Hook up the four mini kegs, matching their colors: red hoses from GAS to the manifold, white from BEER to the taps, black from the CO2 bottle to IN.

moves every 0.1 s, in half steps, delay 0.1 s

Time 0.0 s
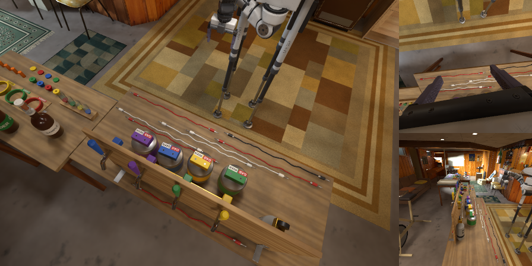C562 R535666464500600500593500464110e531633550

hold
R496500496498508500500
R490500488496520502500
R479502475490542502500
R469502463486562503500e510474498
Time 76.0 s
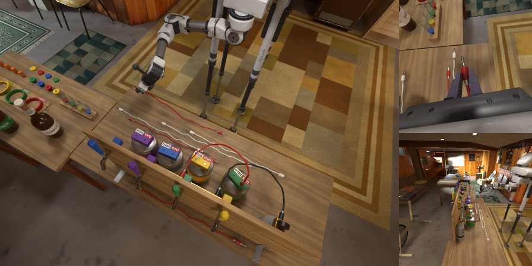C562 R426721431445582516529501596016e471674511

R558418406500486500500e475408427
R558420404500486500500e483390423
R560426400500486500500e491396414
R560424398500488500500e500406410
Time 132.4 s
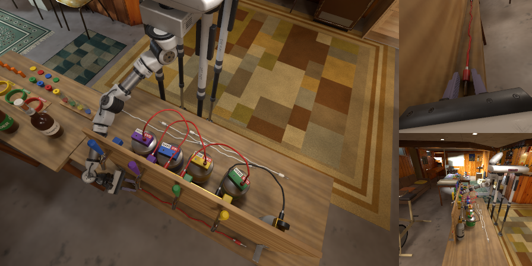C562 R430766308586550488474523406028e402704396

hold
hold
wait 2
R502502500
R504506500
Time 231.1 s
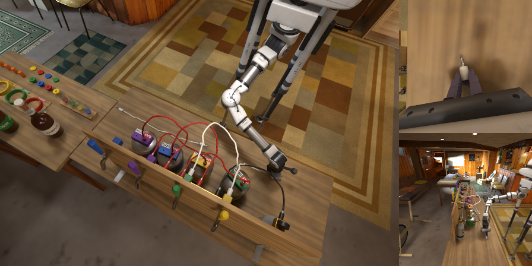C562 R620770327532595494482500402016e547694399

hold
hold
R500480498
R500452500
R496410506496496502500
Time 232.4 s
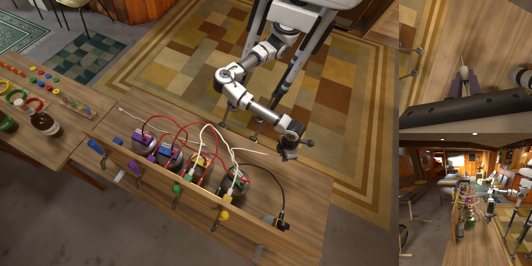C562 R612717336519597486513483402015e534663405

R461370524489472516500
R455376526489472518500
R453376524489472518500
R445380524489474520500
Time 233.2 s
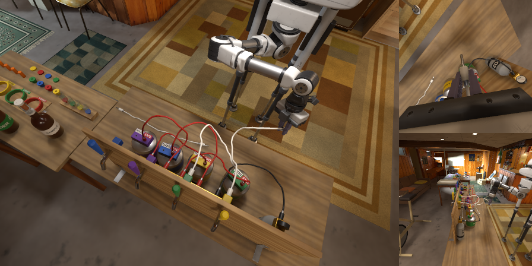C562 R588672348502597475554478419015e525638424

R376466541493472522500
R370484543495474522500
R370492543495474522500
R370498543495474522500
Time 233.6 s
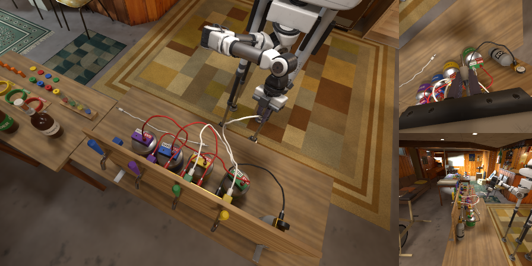C562 R566667355494595471569483430015e520640439

R372504545495474522500
R376514549497474524500
R382528553497474524500
R398556546495478522500e496568594
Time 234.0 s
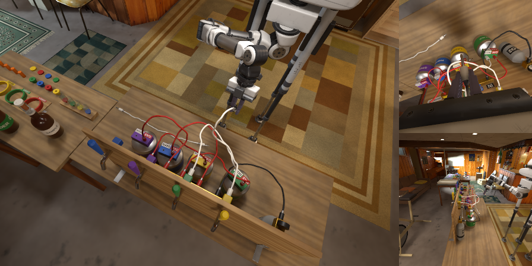C562 R541668364485593466583492444015e516646459

R418586537491482520500e503584586
R449612516485490517500
R470618493479496517500
R472600451467498521500e513600527
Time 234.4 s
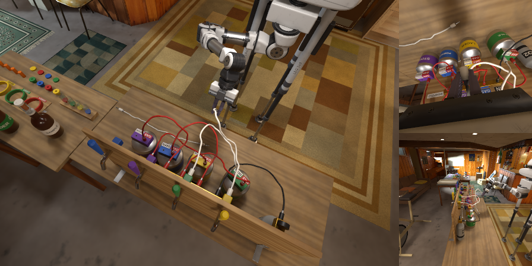C562 R526686370478587457589500453015e516662477

R459572416455500524500e516606503
R448542394451500524500e515596481
R444522390457500522500e509576464
R448516396471500515500
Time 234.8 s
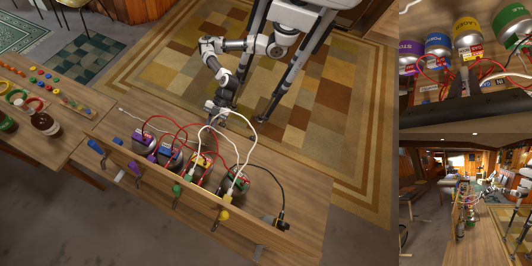C562 R518699354466567434589500454015e519681479

R452520406484500509500
R457522416
R463522428
R474516447
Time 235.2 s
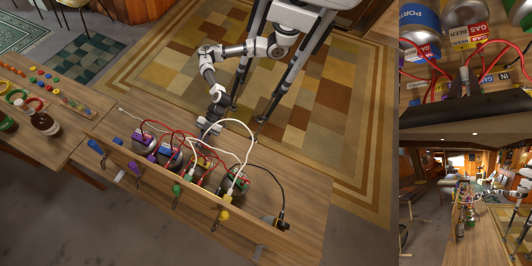C562 R507703334462558428589500454015e519687465

R483510465
R493504484
hold
hold
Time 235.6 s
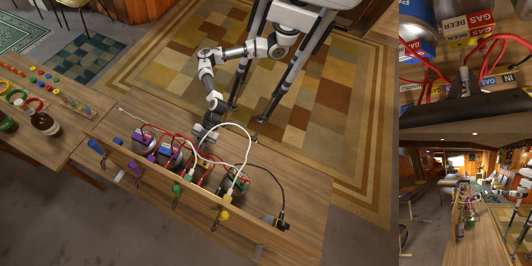C562 R505705329462558427589500454015e519687461

hold
hold
hold
hold
R498518498e506518498
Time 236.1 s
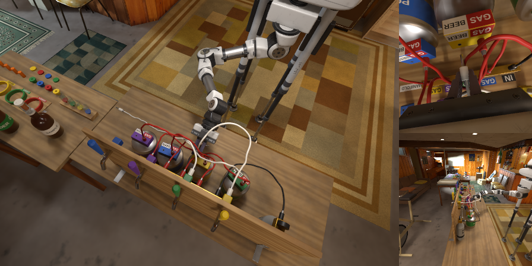C562 R505705330462558427589500454015e519687461

R498536496500500498500
R500540496
R500526498
R500518500
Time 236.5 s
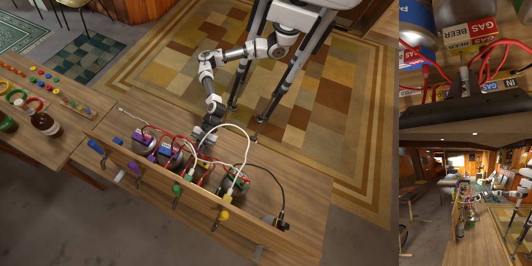C562 R505710329463558427589499454015e520691461

R500516500
R500512500
hold
hold
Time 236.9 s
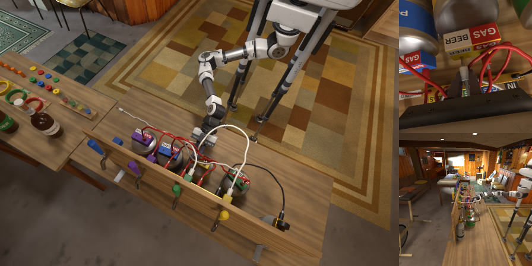C562 R505713329463558427589500454015e520693461

hold
R502510498
R502520498
R502528498
R502534498502500498500
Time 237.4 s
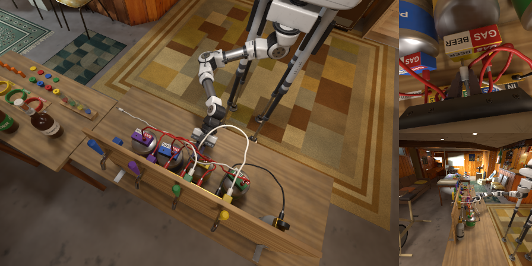C562 R505714329462557427589500454015e521693461

R502542498506500496500
R502544498508500494500
R502548498
R502552498508500494500
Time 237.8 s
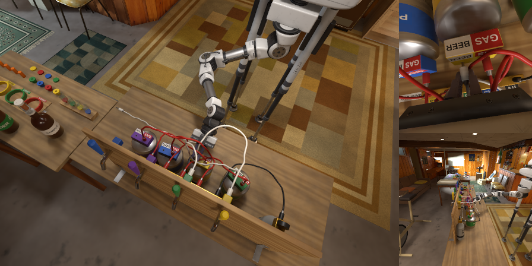C562 R505716329462557427589500454015e521695461

R502554498510500494500
hold
hold
R502538498
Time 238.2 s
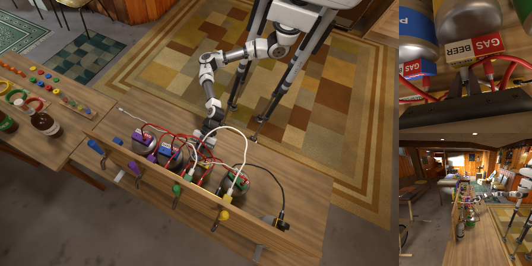C562 R505718329463558427589500454015e521695461

hold
hold
R502544496508500494500
R502548496510500492500
R502550496
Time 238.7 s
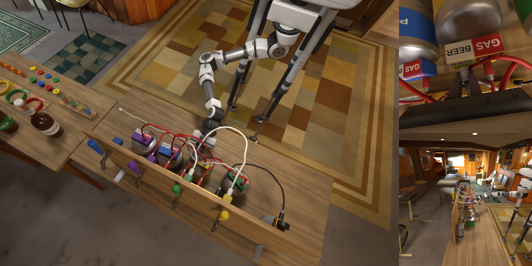C562 R505719329463558428589499454015e521695461

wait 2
R502550496
R502548496
R502524498504500498500e504510498
R502498498500500500500
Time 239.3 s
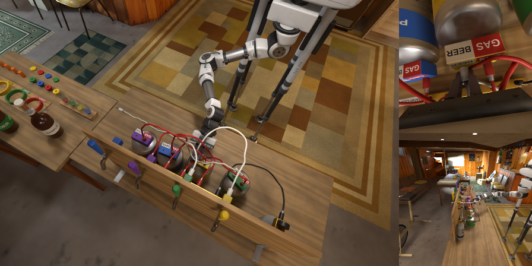C562 R505719329463558428589498454015e522696461

R502492498500500502500
R502492498500500502513
hold
R504492498500498500500
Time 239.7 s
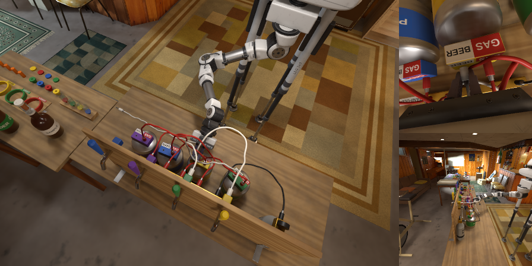C562 R504719329463558427588499453015e522696461

hold
R504492500
hold
hold
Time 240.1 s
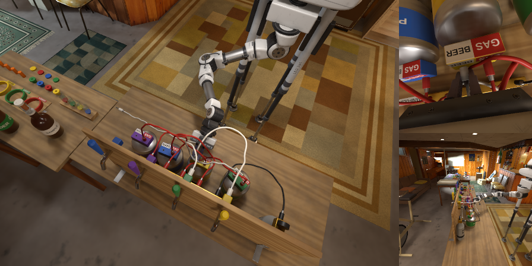C562 R504718329463557427589498454021e522695461

hold
R500502502
R506492512496500502500
R513478527492502504500
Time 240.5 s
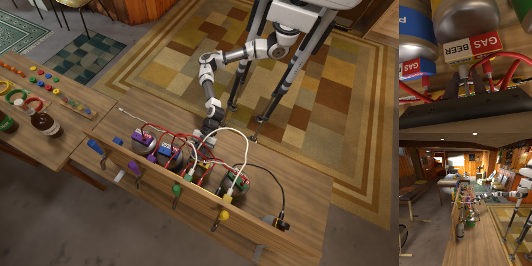C562 R505717329463557427589499454028e522696463

R522452543486500507500
R526426553480500511500
R526400553478500511500e510504558
R524384547482500511500e504492544
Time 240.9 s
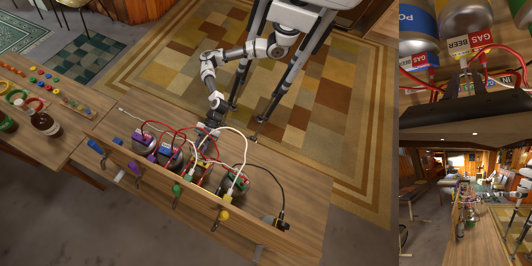C562 R510707338460547421589498454028e524698474

R526378549486500507500
R530382559490500506500
R531390571492502500500
R531402577494504492500
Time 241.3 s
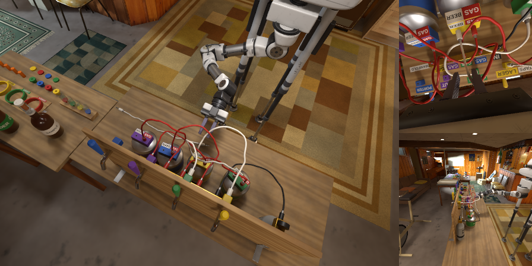C562 R514686347458538418589499454028e523693480

R517430577495514468500
R499458572492524444500
R482486561491532430500
R474504549491534428500
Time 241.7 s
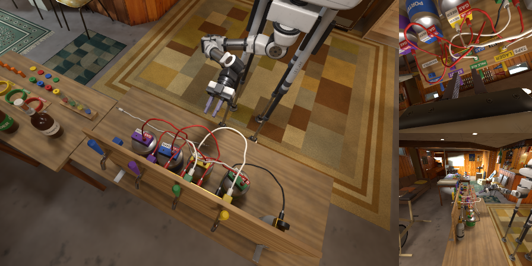C562 R518671363458543420582480447028e523686488

R470512543493538428500e504520494
R468512541493542430500
R470512541493546432500
R470512543495548434500
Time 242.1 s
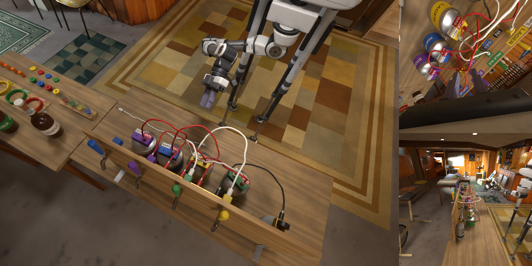C562 R512672373464560428541441431028e524690488

R470512543497550434500
R470510543499552436500
R470510543498554440500
R472510543500556442500
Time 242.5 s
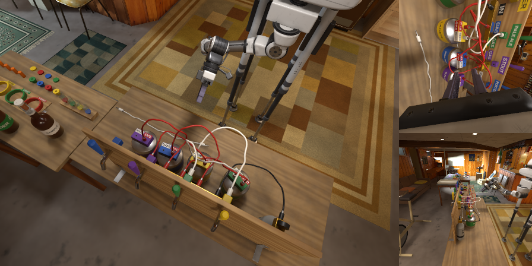C562 R507674381470571437492432427028e524690488

R472510543502560444500e494478506
R472508543504562446500e493460520
R470508545506564448500e495436536
R470508545506564450500e497432536
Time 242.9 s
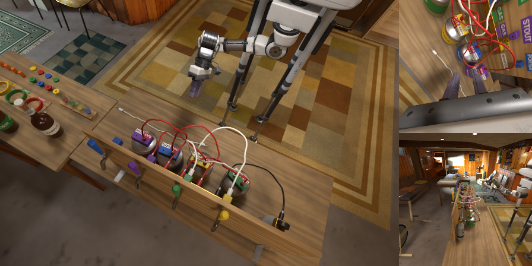C562 R500676390478584450435449444028e523682491

R470508545508568454500e499430532
R472508543510568456500e501430528
R472506545512568460500e503426526
R474506543511566464500
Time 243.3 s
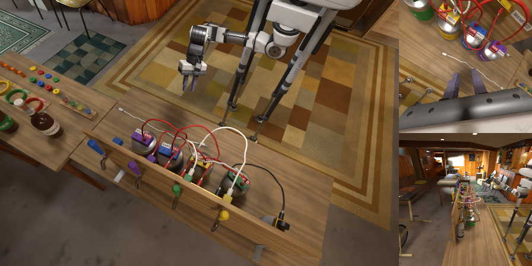C562 R495677398485591462407475475028e523671495

R476506537511560470500
R481506529509550476500
R487504519507534484500
R493502514504522490500
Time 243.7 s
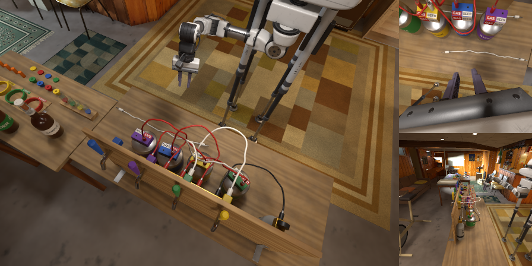C562 R490678406493596474402498518028e523663497

R498500506
R498500502
Re506460512
Re506460512
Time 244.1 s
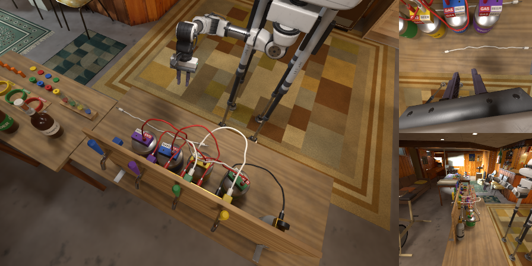C562 R490678407495597476403501524028e523662497

hold
hold
B500499500
B500495500
B500488500
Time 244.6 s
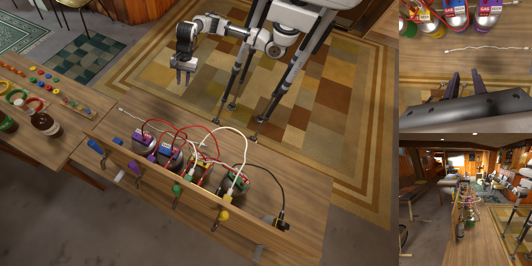C562 R489678407494597476403500524028e523661497

B500481500
B500475500
B500470500
B500466500
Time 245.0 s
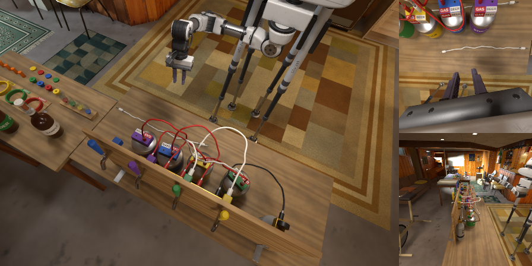C562 R484678410494597476403500524028e517661500

B500462500
B500458499
B499456499
B499455500
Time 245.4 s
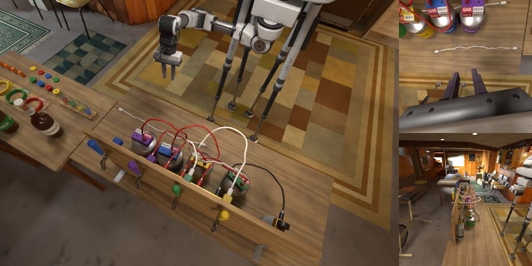C562 R471678417494597476403500524028e504661507

B500455500
B500456500
B500458500
B500460500
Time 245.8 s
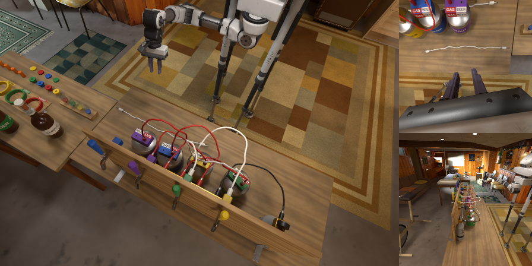C562 R454678426494597476403500524028e488661516

B500464500
B500468499
B500474500
B500479500
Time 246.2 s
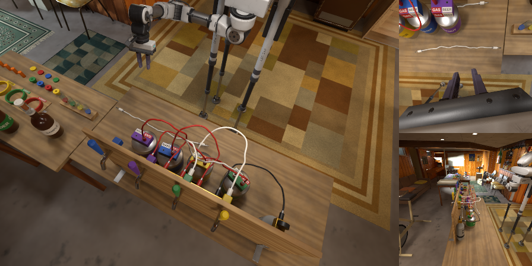C562 R441679432495597476403500524028e475661522

B499486500
B500492500
hold
hold
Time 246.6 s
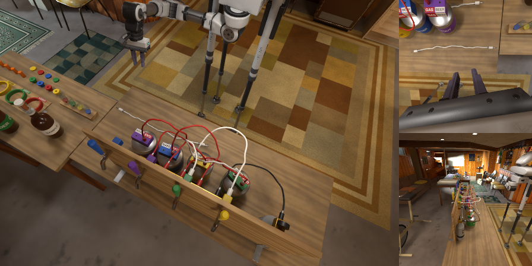C562 R435678436495597476403501524028e469661526

hold
hold
hold
hold
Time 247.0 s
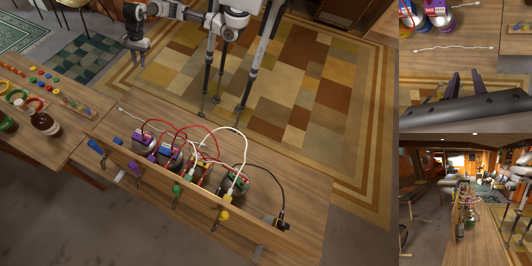C562 R435678435494597476403500524028e469661525

hold
R494514496502512500500e502486504
R484530493506528502500e502468502
R473554487510550504500e496472490
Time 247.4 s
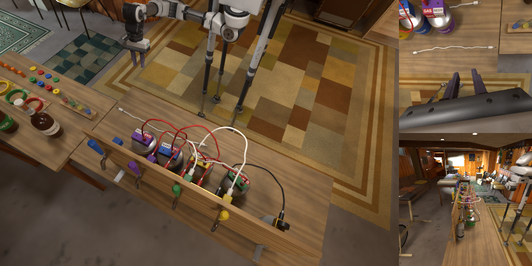C562 R434681435492597478405499532028e469658526

R463572484512566504500
R459580480510576508500
R457584480510578512500
R459582478505578516500
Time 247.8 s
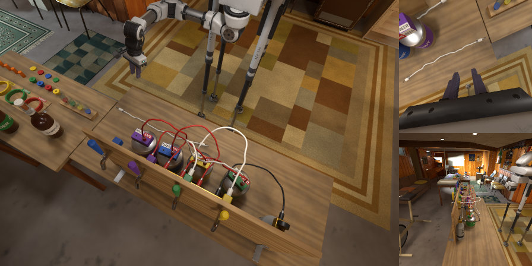C562 R426696431480598492432492573028e467658520

R457582478503578518500
R459582480501578522500
R459582480499576526500
R459582480495576528500
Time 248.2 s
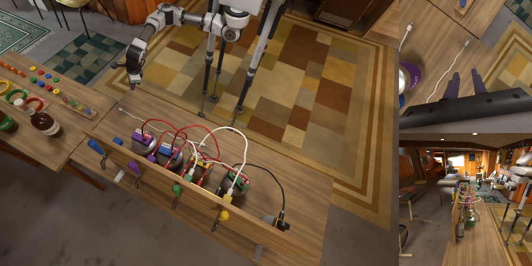C562 R418713427467594508480484597028e463662509

R457584480493574532500
R455588482491572534500
R455596484489568536500
R450606492489554532500
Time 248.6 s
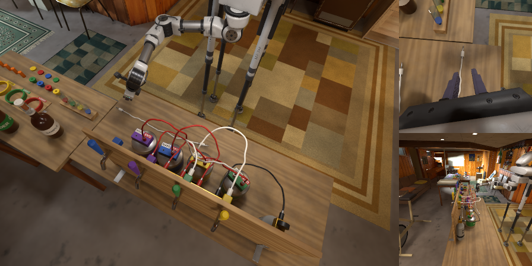C562 R408730423455586523532492594028e462672496

R450612502491538524500
R455602512496520512500
R463584517
R475556515
